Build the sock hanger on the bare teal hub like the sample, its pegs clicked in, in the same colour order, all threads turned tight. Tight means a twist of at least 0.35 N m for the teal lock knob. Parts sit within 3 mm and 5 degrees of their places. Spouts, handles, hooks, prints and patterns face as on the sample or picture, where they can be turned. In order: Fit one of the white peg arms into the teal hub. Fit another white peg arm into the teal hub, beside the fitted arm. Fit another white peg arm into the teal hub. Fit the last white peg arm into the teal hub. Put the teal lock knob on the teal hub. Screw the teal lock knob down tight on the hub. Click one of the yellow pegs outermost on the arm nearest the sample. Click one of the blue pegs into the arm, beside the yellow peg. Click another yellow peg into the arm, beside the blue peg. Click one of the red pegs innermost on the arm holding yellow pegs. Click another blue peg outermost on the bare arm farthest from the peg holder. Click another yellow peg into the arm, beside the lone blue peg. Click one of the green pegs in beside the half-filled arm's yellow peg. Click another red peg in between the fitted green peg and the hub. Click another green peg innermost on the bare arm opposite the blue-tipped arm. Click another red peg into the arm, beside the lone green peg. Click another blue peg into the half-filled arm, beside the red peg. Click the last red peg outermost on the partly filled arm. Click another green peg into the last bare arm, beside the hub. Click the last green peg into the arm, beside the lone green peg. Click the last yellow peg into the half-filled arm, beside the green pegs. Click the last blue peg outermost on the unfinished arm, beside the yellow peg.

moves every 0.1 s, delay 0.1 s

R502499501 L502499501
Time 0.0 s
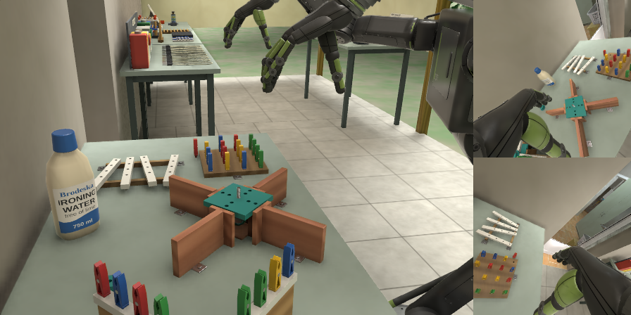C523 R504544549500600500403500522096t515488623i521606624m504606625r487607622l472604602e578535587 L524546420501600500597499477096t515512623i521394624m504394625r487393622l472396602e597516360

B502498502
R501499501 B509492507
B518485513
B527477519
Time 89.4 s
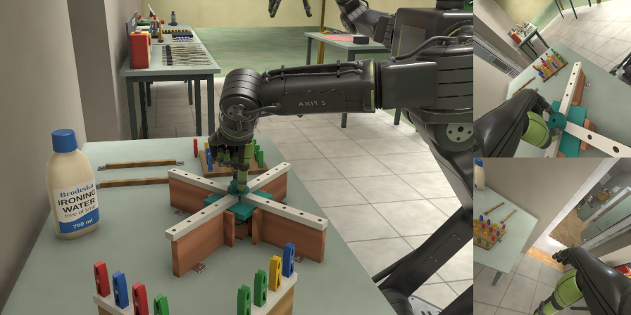C523 R541527605500600500400500502096t515488623i521606624m504606625r487607622l472604602e603533640 L496595431499600500497500400013t516471624i515432625m506455562r490457556l478458551e564537391

L501500499499555499500e456502544
L501499499499551499500
L502499499499543498500
L502499499499529498500
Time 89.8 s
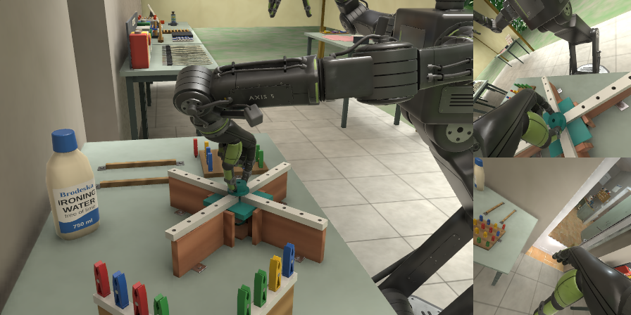C523 R541527605500600500400500502096t515488623i521606624m504606625r487607622l472604602e603533640 L496595431499600501430500429013t515471624i515432625m506455562r490457556l478458551e549538408

L502499499499514499500t499486496i503518495
hold
hold
hold
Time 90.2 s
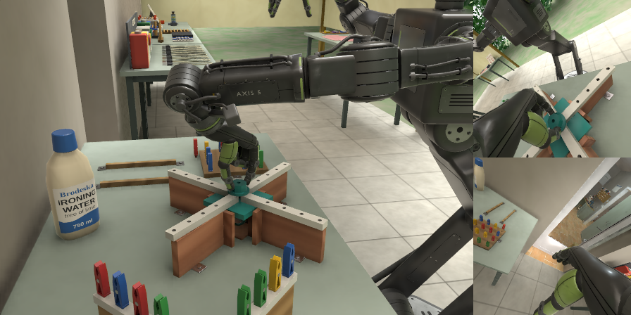C523 R541527605500600500400500502096t515488623i521606624m504606625r487607622l472604602e603533640 L496595431500600500422500438013t514472624i515432625m506455562r490457556l478458551e547538411

hold
hold
L502499498
hold
hold
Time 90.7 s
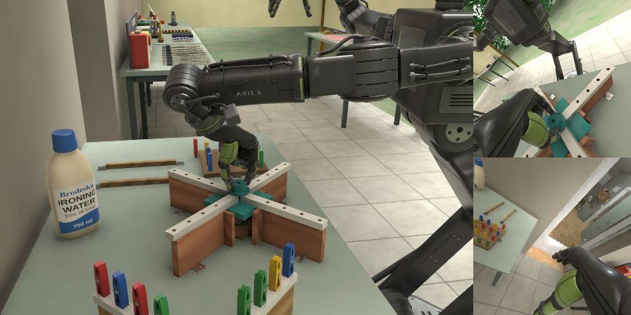C523 R541527605500600500400500502096t515488623i521606624m504606625r487607622l472604602e603533640 L496595431500600500422500438013t513472624i515432625m506455562r490457556l478458551e547538411

hold
Lt501493498i501509498
Lt501500500i500501500
Lt500502500i500498500
Lt500504500i500496500
Lt501507500i501495500m500501503r500501502l500501501
Li500495500m500501506r501504504l501502505
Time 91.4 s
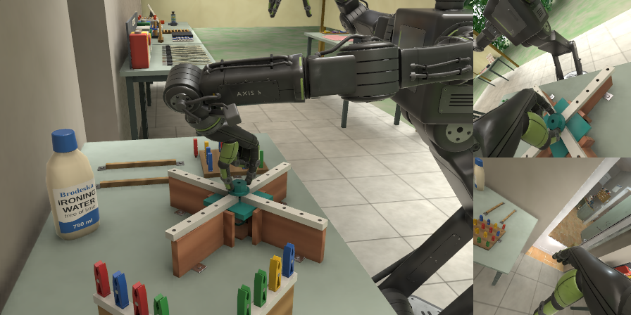C523 R541527605500600500400500502096t515488623i521606624m504606625r487607622l472604602e603533640 L496595431500600500422500438019t513475624i515429625m506455562r490457556l478458551e547538411

Lt501504500i500498500m500500507r500501505l500501503
Lt501501500m500500506r500501503l501501505
L501499500500492500500m500500505r500499504l501501504
L501499501500478500500m500501504
